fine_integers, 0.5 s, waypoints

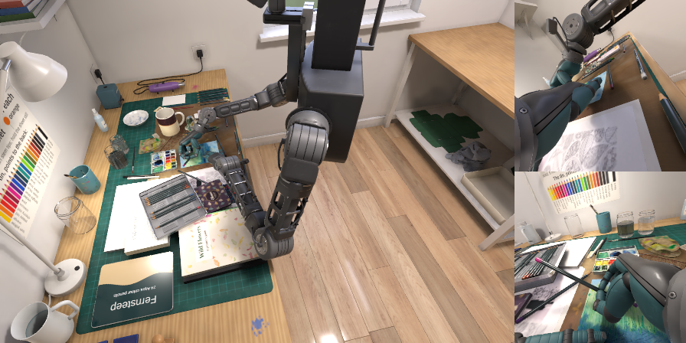R 558 1 764, -24 67 -70, 95 33 -1, 0, tips 18 37 106, 19 53 108, 7 45 63, -10 43 56. L 424 -3 726, 19 -18 -97, -70 66 -26, 21, tips 55 -104 75, 24 -134 108, 5 -146 109, -15 -135 107. Base. Camera 23 804 1678, 18 -64 -75, -98 -22 -5
55805,144,76430,-14157,-19759,-5760,0,1820,3706,10555,1901,5276,10756,685,4454,6280,-1000,4264,5574,42418,-288,72566,-11993,27690,-3651,2118,5498,-10380,7505,2434,-13362,10757,476,-14635,10907,-1534,-13541,10698,0,0,0

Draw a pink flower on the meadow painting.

55514,204,76639,-14226,-19778,-5765,0,1920,5406,9355,2206,3780,9814,685,4458,6275,-998,4268,5567,41882,60,71418,-12224,27951,-2897,602,5504,-10391,7508,2428,-12434,11501,444,-14424,11097,-1539,-13159,11005,-60,-10,8
